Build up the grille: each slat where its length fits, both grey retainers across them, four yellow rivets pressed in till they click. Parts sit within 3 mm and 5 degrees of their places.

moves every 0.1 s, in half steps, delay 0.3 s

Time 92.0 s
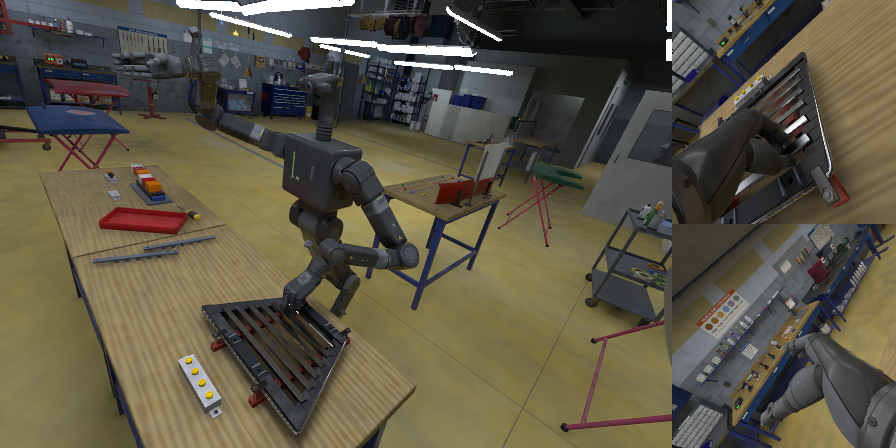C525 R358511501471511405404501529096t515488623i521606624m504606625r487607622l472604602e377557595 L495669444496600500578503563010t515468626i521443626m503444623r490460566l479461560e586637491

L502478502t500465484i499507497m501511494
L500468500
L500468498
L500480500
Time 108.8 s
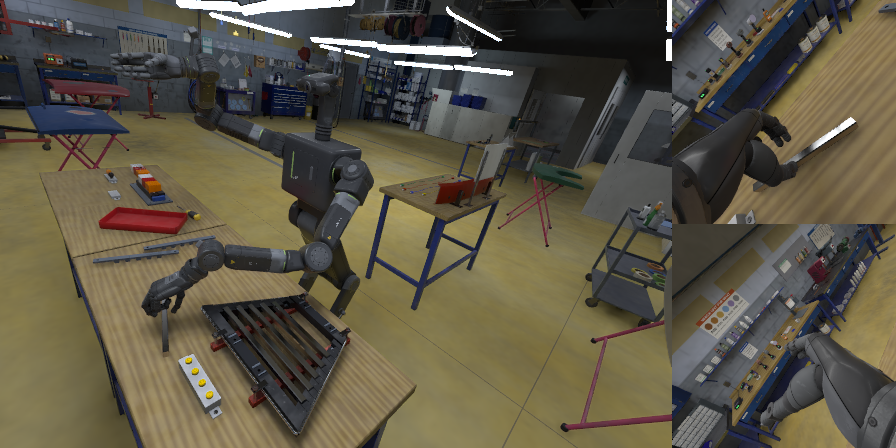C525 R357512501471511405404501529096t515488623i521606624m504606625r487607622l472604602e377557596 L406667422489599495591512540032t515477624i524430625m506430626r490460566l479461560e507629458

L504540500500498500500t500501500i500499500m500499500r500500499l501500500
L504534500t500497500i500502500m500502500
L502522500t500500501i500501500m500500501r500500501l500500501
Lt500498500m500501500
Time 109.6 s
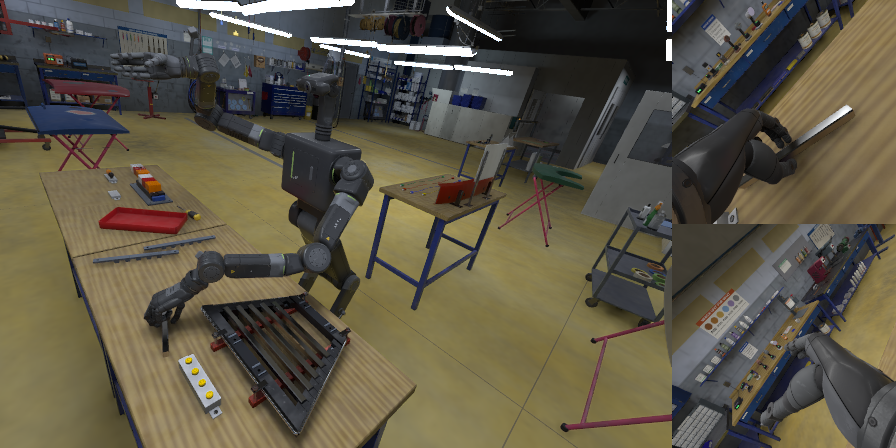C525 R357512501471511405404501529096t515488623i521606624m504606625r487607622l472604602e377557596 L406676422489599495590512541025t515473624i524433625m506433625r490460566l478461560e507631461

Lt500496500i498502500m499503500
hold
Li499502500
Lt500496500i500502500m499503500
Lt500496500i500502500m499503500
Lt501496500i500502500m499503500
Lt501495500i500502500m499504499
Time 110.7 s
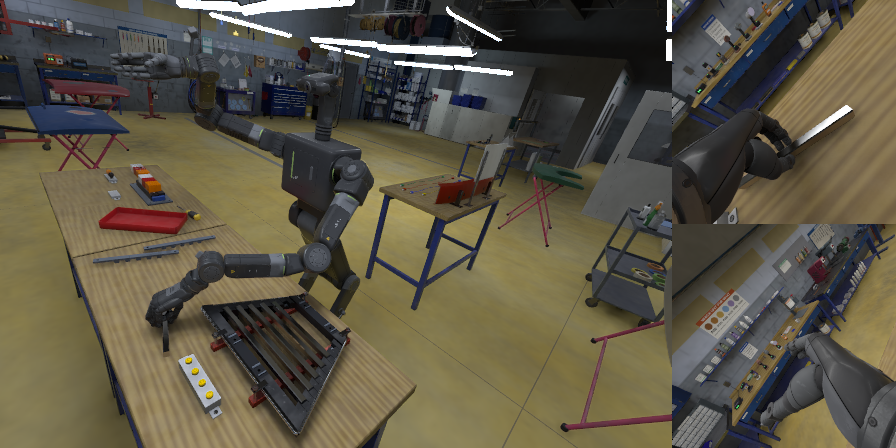C525 R357512501471511405404501529096t515488623i521606624m504606625r487607622l472604602e377557596 L406676422489599495590512541013t515465625i522437625m504438625r490460566l478461560e507631461

Li499502500
Lt499490497
L502496500t499490497i500503500
L502482500
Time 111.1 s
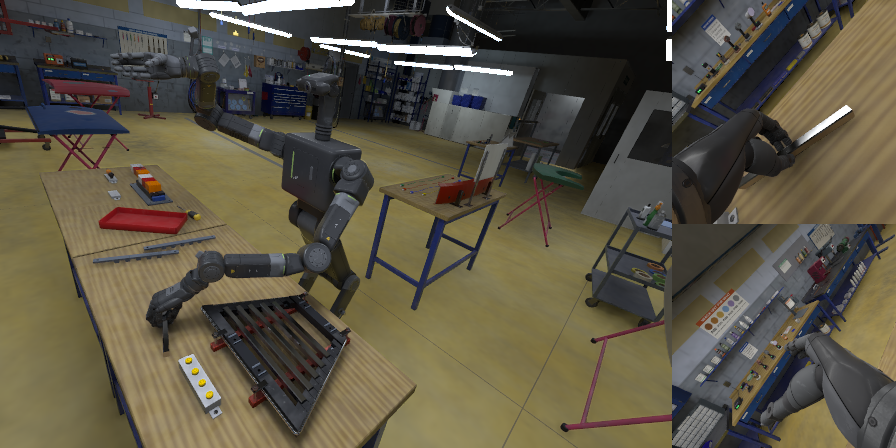C525 R357512501471511405404501529096t515488623i521606624m504606625r487607622l472604602e377557596 L406676422489599495590512541011t515464625i521437626m503438626r490460566l478461560e507631461

L502462500
L504432500498500502500e510484479
L512408497
L531392491498500504500
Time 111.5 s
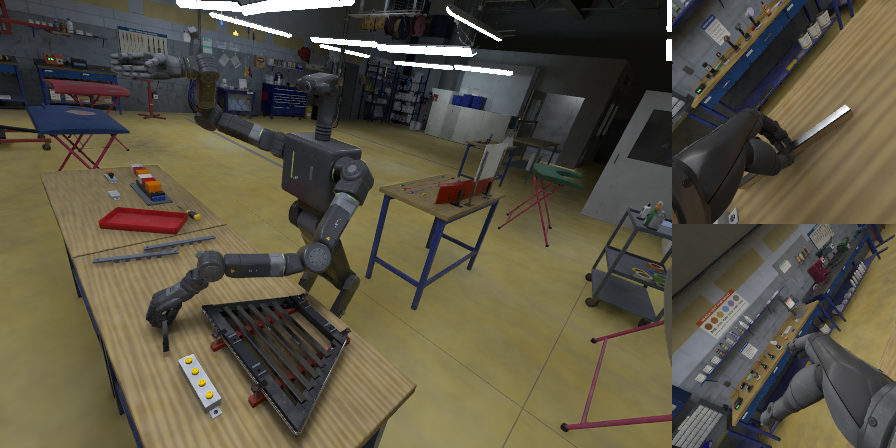C525 R357512501471511405404501529096t515488623i521606624m504606625r487607622l472604602e377557596 L406676422490599496590511541011t514463625i521436627m503438626r490460566l478461560e507631460

L551392485497500508500
L574406479495500513500
L594420473493498515500
L607440469493498515500
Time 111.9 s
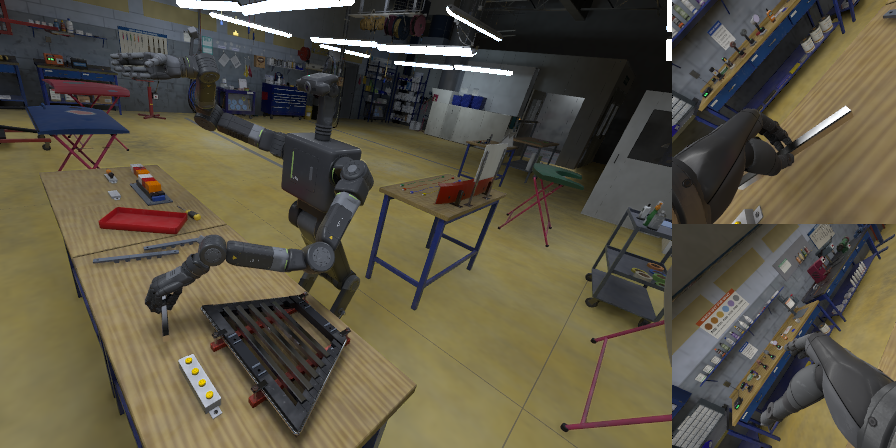C525 R357512501471511405404501529096t515488623i521606624m504606625r487607622l472604602e377557596 L408660421488599494590513541011t514463625i521436627m503438626r490460566l478461560e510628455

L615454468493496515500
L620468474495496515500
L623478480495494513500
L625486488495492509500
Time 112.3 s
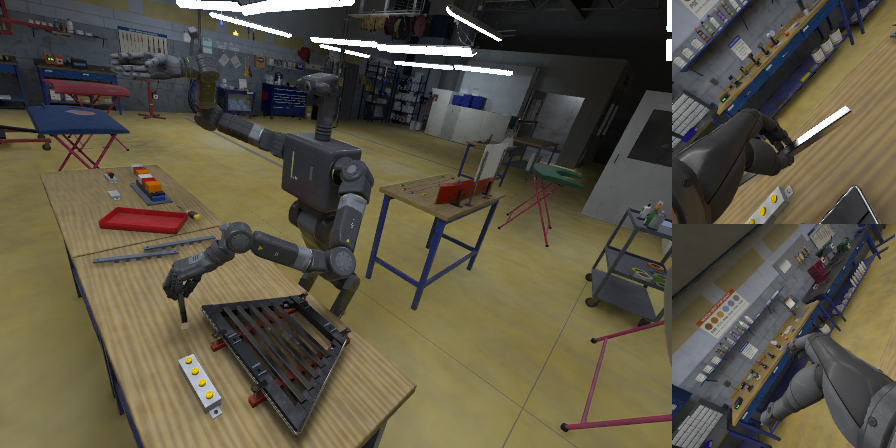C525 R357512501471511405404501529096t515488623i521606624m504606625r487607622l472604602e377557596 L424643416479597490588524542011t514463625i521436627m503438626r490460566l478461560e528628450

L626490495497492506500
L625494508500490502500
L622498518502490498500
L619500528503488494500
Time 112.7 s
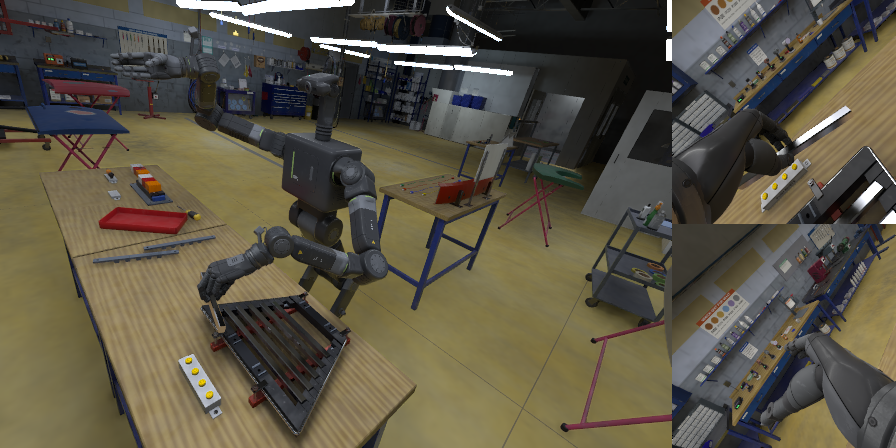C525 R357512501471511405404501529096t515488623i521606624m504606625r487607622l472604602e377557596 L448639411471594485584533544011t514463625i521436627m503438626r490460566l478461560e553627451

L618502536505488491500
L613508545509488487500e598448553
L609516549511488485500e579474567
L604528552513486485500e564502580
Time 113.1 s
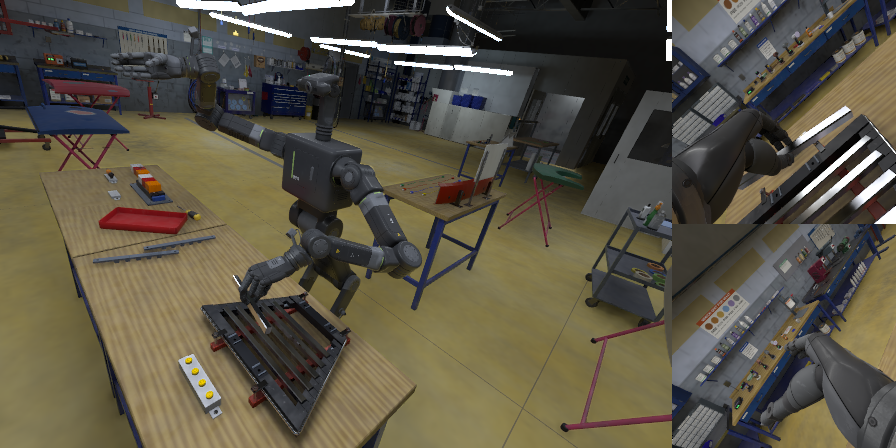C525 R357512501471511405404501529096t515488623i521606624m504606625r487607622l472604602e377557595 L472638414472594483580533550011t514463625i521436627m503438626r490460566l478461560e578618457

L600542552513484485500e553518589
L585560546511486485500e539524587
L568572535509488487500
L543574524507492491500
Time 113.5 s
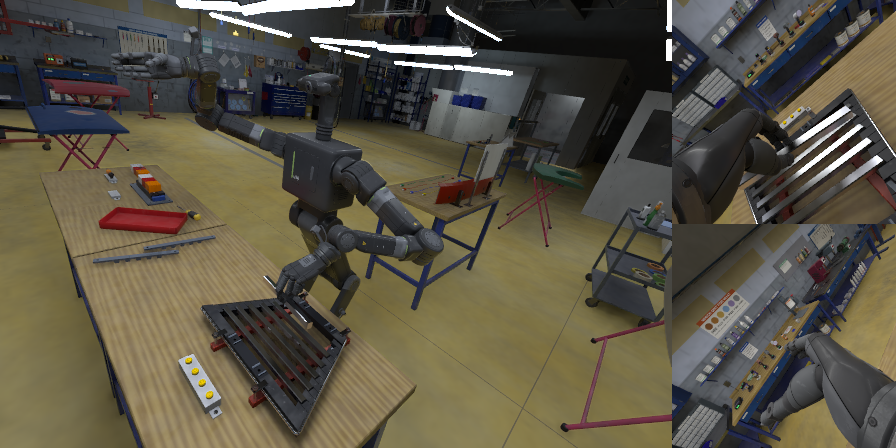C525 R357511501471511405404501529096t515488623i521606624m504606625r487607622l472604602e377557596 L494641423481597487578523558011t514463625i521436627m503438626r490460566l478461560e595612470

L523568512
L508552503
L502534502
L500516502
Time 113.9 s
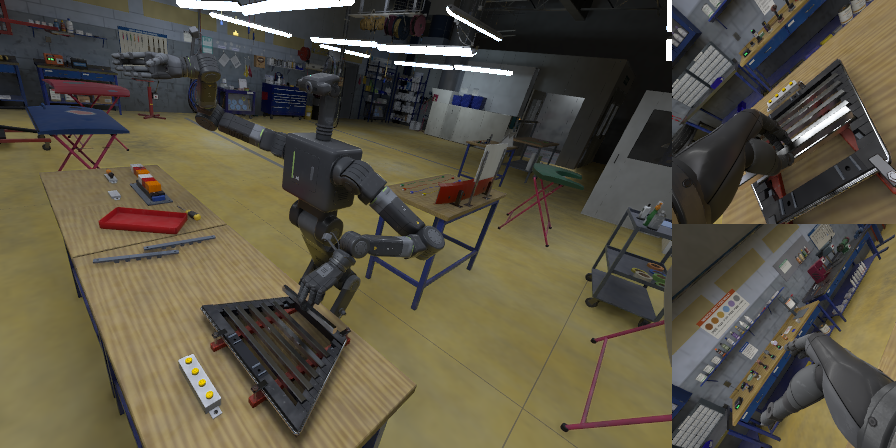C525 R358511501471511405404501529096t515488623i521606624m504606625r487607622l472604602e377557595 L508654431490599492575513565011t514463625i521436627m503438626r490460566l478461560e601616485

hold
L500500500
hold
hold
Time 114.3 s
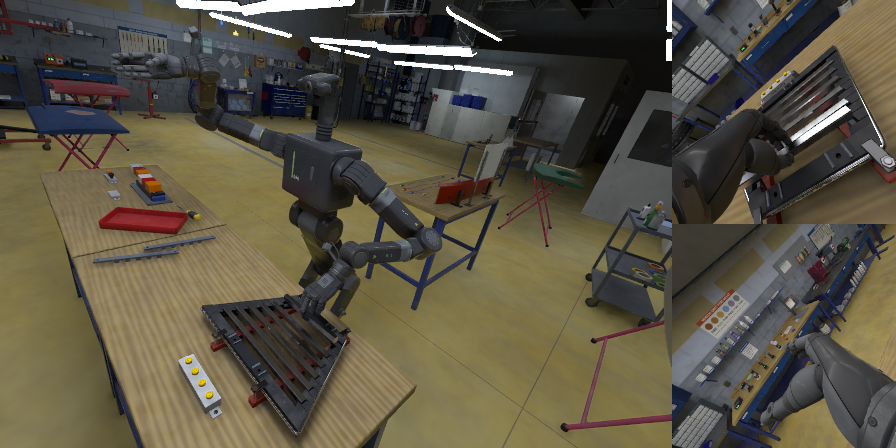C525 R357511501471511405404501529096t515488623i521606624m504606625r487607622l472604602e377557595 L510662431490599492575512565011t514463625i521436627m503438626r490460566l478461560e601619488

hold
L498498500
L496496498
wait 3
L498506502502500502500
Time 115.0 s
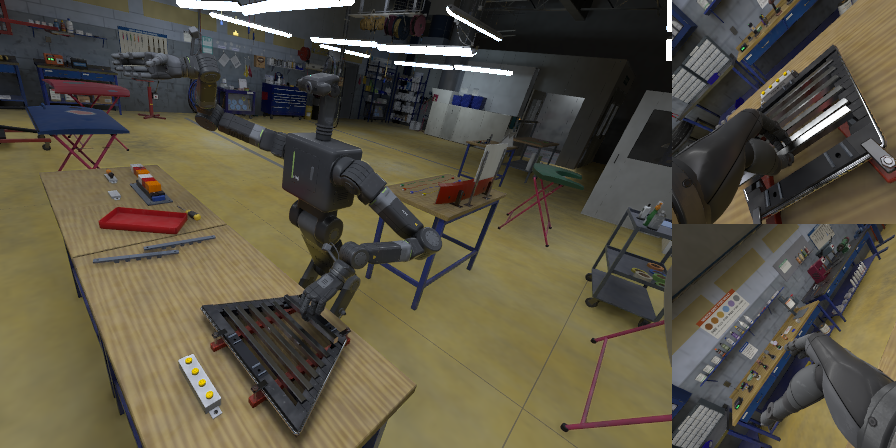C525 R357511501471511405404501529096t515488623i521606624m504606625r487607622l472604602e377557595 L509662431490599492575512565011t514463625i521436627m503438626r490460566l478461560e601619488

L500514502504500504500
L500520502504502504500
L500520500
L498520500
